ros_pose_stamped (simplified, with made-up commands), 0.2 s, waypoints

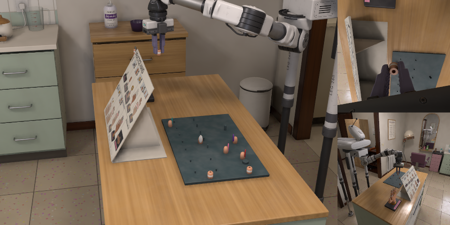R 782 -90 282, 0 1 -100, -99 -13 0, 17. Base. Camera 1308 1527 825, -30 -85 -43, -94 33 0
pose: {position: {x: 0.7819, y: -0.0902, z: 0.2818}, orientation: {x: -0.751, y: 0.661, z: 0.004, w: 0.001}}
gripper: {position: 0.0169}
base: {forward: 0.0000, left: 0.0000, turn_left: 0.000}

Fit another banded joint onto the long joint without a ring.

pose: {position: {x: 0.7883, y: -0.1512, z: 0.2978}, orientation: {x: -0.724, y: 0.690, z: 0.004, w: 0.001}}
gripper: {position: 0.0000}
